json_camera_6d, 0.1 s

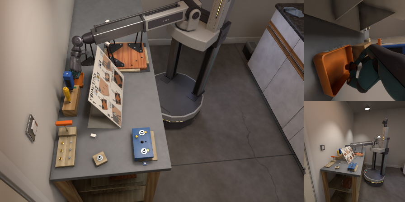R -517 -154 1522, -56 70 43, 49 71 -51, 0, tips 18 32 104, 18 63 105, 7 32 70, -8 28 64, -17 31 56. Base. Camera 1192, 7 -61 -79
{"arm": {"position": [-0.517, -0.154, 1.522], "rotation": [0.664, 0.077, 0.743, 0.490, 0.706, -0.511], "gripper": 0.000, "thumb": [0.018, 0.032, 0.104], "index": [0.018, 0.063, 0.105], "middle": [0.007, 0.032, 0.070], "ring": [-0.008, 0.028, 0.064], "little": [-0.017, 0.031, 0.056]}, "base": [0.000, 0.000, 0.000]}

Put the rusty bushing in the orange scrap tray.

{"arm": {"position": [-0.518, -0.144, 1.535], "rotation": [0.665, 0.084, 0.742, 0.490, 0.701, -0.518], "gripper": 0.000, "thumb": [0.017, 0.037, 0.100], "index": [0.019, 0.055, 0.100], "middle": [0.007, 0.032, 0.070], "ring": [-0.008, 0.028, 0.063], "little": [-0.016, 0.031, 0.057]}, "base": [0.000, 0.000, 0.000]}
